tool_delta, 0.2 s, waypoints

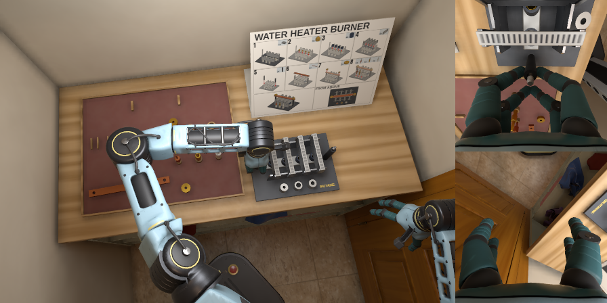R 462 942 88, 0 100 0, -68 0 73, 112, tips 19 -66 131, 19 66 131, -19 66 131, -19 -66 131. L 78 985 281, 0 100 1, 14 1 -99, 13, tips 18 14 130, 19 -15 130, -19 -6 131, -19 5 131. Base. Camera 1077, 0 95 30, 100 0 0

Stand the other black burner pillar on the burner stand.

R500500500500500500500 L500500500500500500487t500497499i500505498m500506497r500493497 B500500500
